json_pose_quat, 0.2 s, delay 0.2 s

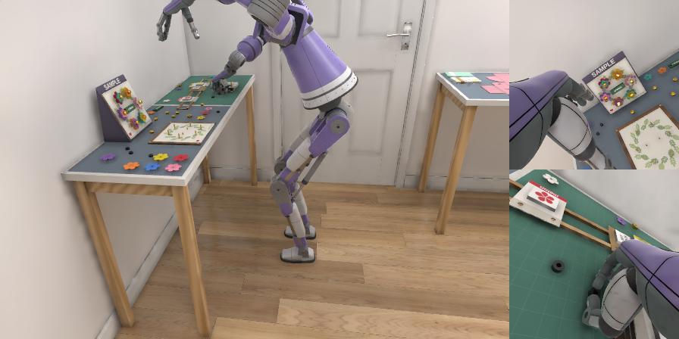R 443 -255 797, 4 -1 -100, 97 -26 4, 4, tips 18 33 106, 19 59 108, 7 45 65, -10 41 58. L 399 325 1180, 0 0 -100, -100 0 0, 96, tips 15 12 123, 21 -106 124, 4 -106 125, -13 -107 122. Base. Camera -70 1551 1346, 17 -86 -48, -99 -16 -5
{"right": {"position": [0.443, -0.255, 0.797], "rotation": [0.016, 0.793, 0.609, 0.015], "gripper": 0.004, "thumb": [0.018, 0.033, 0.106], "index": [0.019, 0.059, 0.108], "middle": [0.007, 0.045, 0.065], "ring": [-0.010, 0.041, 0.058]}, "left": {"position": [0.399, 0.325, 1.180], "rotation": [0.000, 0.707, -0.707, 0.000], "gripper": 0.096, "thumb": [0.015, 0.012, 0.123], "index": [0.021, -0.106, 0.124], "middle": [0.004, -0.106, 0.125], "ring": [-0.013, -0.107, 0.122]}, "base": [0.000, 0.000, 0.000]}

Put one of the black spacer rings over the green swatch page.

{"right": {"position": [0.443, -0.255, 0.813], "gripper": 0.000, "thumb": [0.017, 0.035, 0.105], "index": [0.019, 0.055, 0.106], "middle": [0.007, 0.045, 0.064]}, "left": {"position": [0.398, 0.325, 1.180]}}
